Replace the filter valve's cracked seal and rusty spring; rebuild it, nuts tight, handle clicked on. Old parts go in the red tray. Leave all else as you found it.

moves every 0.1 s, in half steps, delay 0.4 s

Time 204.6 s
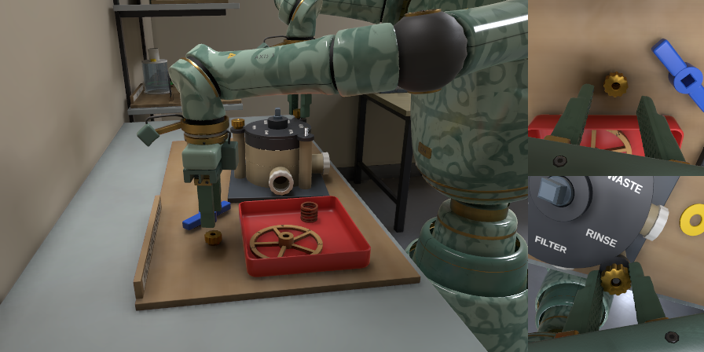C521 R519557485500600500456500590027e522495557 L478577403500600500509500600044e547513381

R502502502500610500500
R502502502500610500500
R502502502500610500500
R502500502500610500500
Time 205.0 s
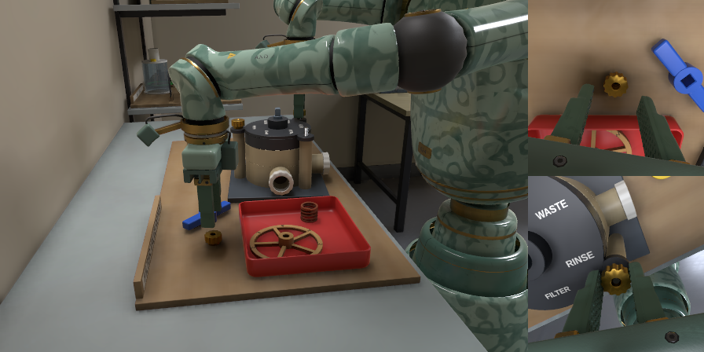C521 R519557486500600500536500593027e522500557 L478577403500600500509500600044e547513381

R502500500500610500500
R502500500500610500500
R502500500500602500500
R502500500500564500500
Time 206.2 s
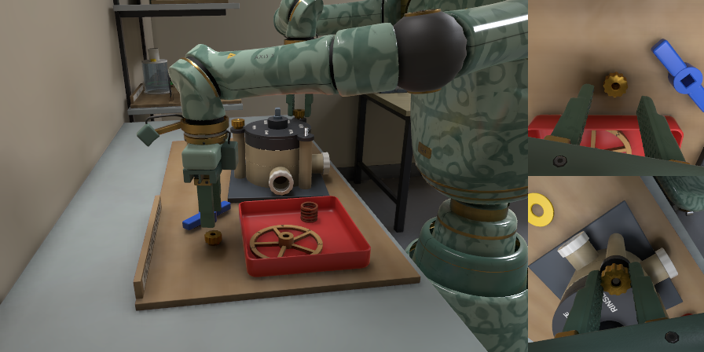C521 R519557486500600500595500468037e522511557 L478577403500600500509500600044e547513381

R502498500500454500500
R500500500500414500500
R500500500500396500500
R500498500500392500500
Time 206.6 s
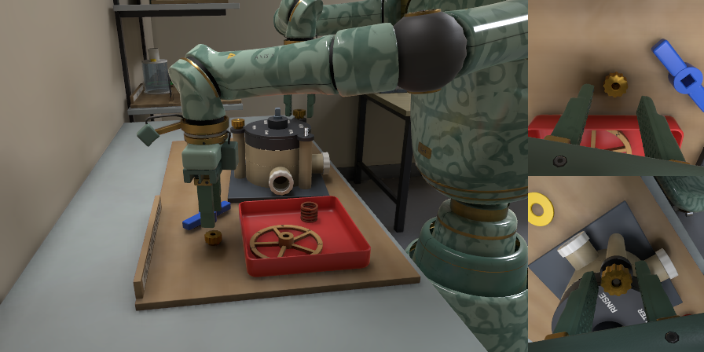C521 R519557486500600500596500471038e522511557 L478577403500600500509500600044e547513381

R502498502500392500500
R502498502500392500500
R500498500500392500500
R500498500500392500500
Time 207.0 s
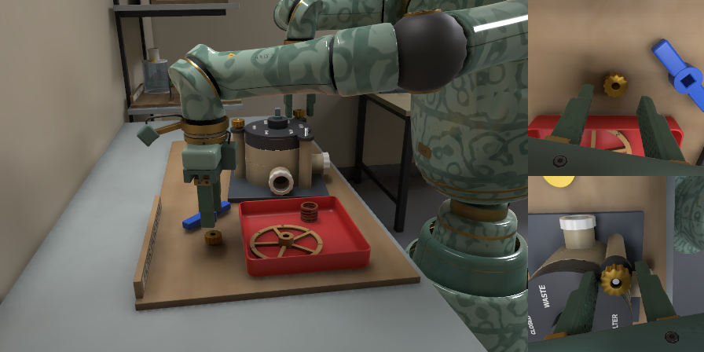C521 R519557486500600500591500542038e522505557 L478577403500600500509500600044e547513381

R500498500500392498500
R502498500500392498500
R502500500500392500500
R502500500500390500500
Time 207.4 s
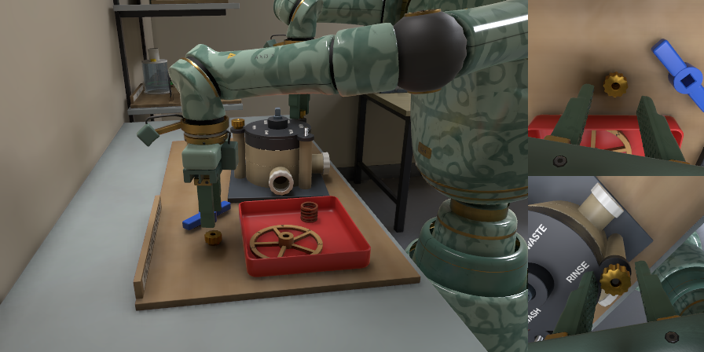C521 R519557486500600500541500591038e522500557 L478577403500600500509500600044e547513381

R500498500500390500500
R500498502498392500500
R502498502498392498500
R500498500500392500500
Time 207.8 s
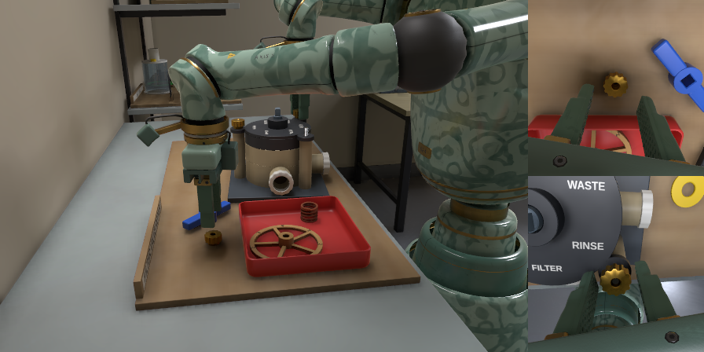C521 R519557486500600500461500592038e522495557 L478577403500600500509500600044e547513381

R500498500500392500500
R502498500500392500500
R500500500500392500500
R500500500500392500500
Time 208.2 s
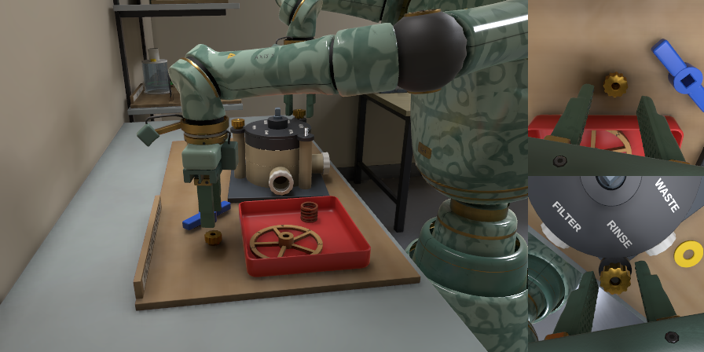C521 R519557486500600500406500534038e523491557 L478577403500600500509500600044e547513381

R500498500500392500500
R502498500500392498500
R502498500500390498500
R502498500500390500500
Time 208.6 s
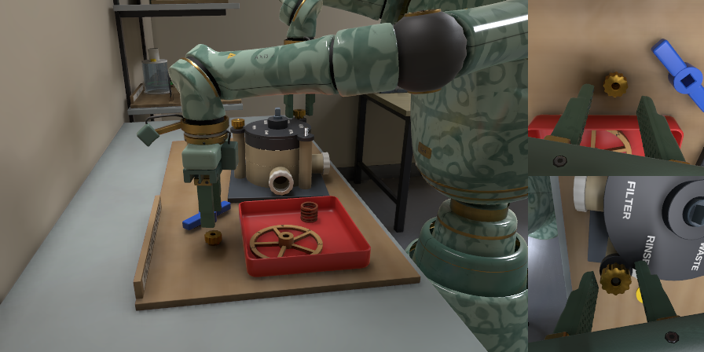C521 R519557486500600500411500455038e524487556 L478577403500600500509500600044e547513381

R502498500500392500500
R502500500500392500500
R500500500500392500500
R500498502500400500500
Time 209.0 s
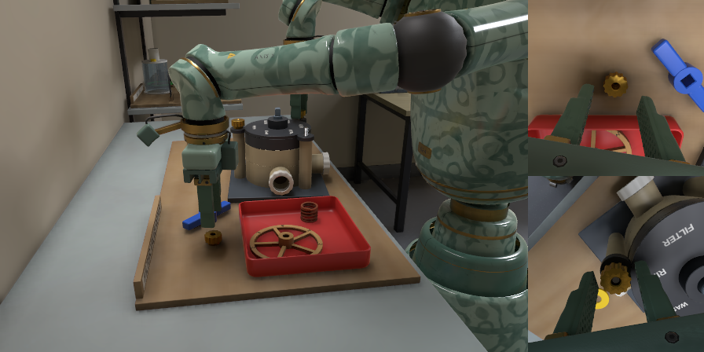C521 R519557485500600500483500401038e525483555 L478577403500600500509500600044e547513381

R500498500500438500500
R502498500500478500500
hold
R500500500500500500500
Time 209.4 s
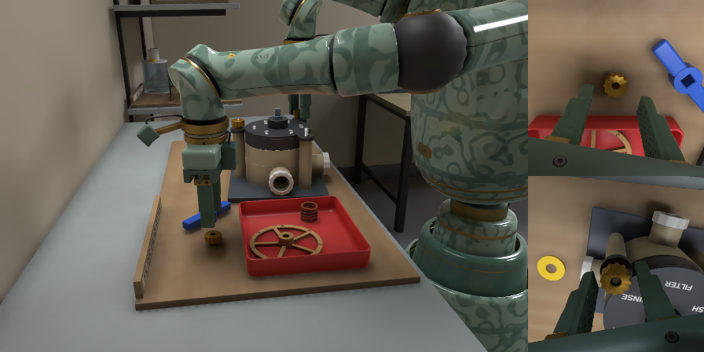C521 R519557485500600500551500414038e525481554 L478577403500600500509500600044e547513381

R500500500500500500462
hold
hold
hold
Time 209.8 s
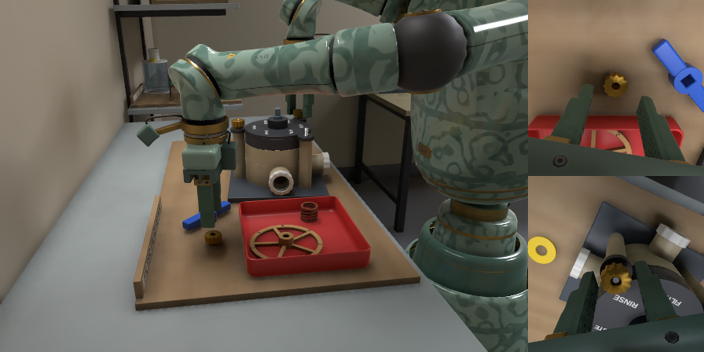C521 R519557485500600500566500425038e525481554 L478577403500600500509500600044e547513381

R502498502500508500500
R502498502500546500500
R502498502500586500500
R502498502500604500500
R502498502500608500500
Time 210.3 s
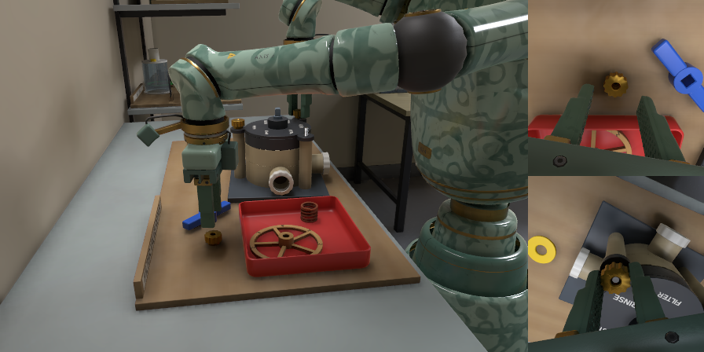C521 R519557485500600500566500425027e525481554 L478577403500600500509500600044e547513381

R502498500500610500500
R502498500500610500500
R502498500500608500500
R502498500502608500500
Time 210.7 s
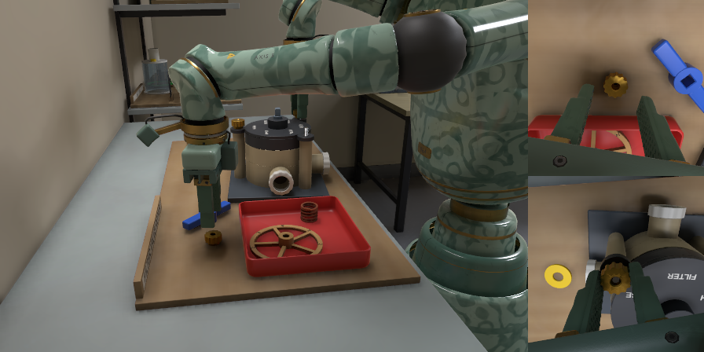C521 R519557485500600500519500402027e525482554 L478577403500600500509500600044e547513381

R502498500502608500500
R500498500500608500500
R500498500500608500500
R500498498500610502500
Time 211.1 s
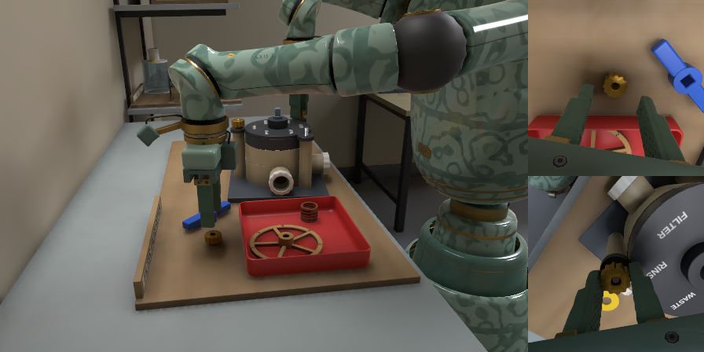C521 R519557486500600499433500426027e524486556 L478577403500600500509500600044e547513381

R500498498502610500500
R500498498500608500500
R500498498500608502500
R498498498500608502500
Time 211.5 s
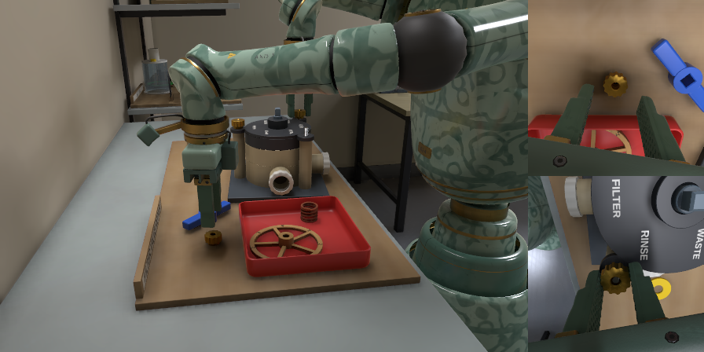C521 R519557486500600500400500499027e523489556 L478577403500600500509500600044e547513381

R498498498500608502500
R498498498500608502500
R498498500500610502500
R498498500502610502500
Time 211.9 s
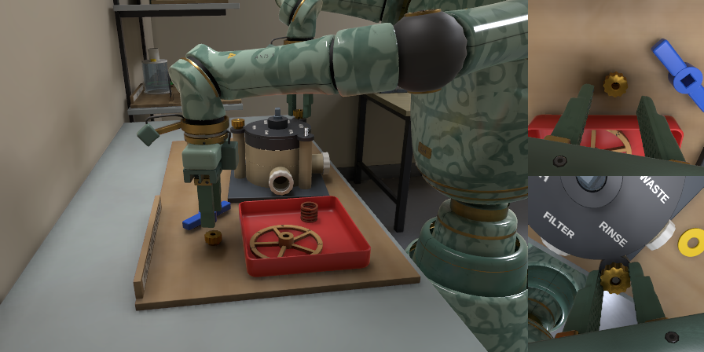C521 R519557486500600500424500565027e523492557 L478577403500600500509500600044e547513381

R498498500502608502500
R498498500502608502500
R498498500502610502500
R498498500502610500500
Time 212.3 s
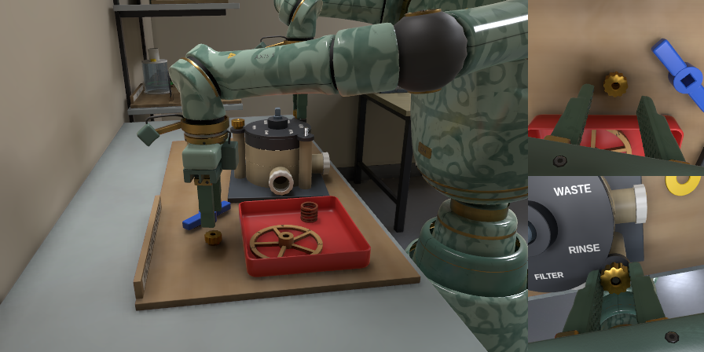C521 R519557486501600499496501600027e522496557 L478577403500600500509500600044e547513381

R498498502500608500500
R498498502500608500500
R498498502502608500500
R498498502500602500500
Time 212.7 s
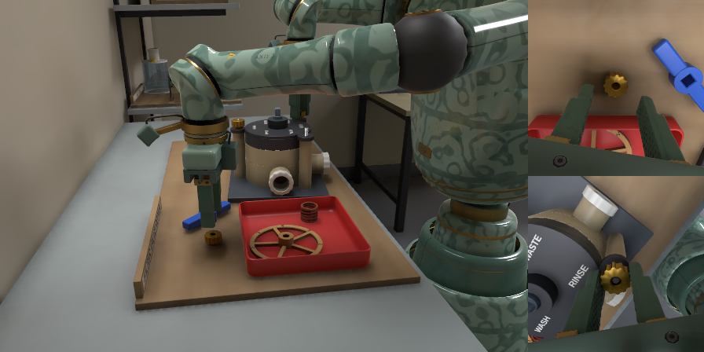C521 R519557485500600500571500571027e522501557 L478577403500600500509500600044e547513381

R498498502500564500500
R500498502500522500500
hold
hold
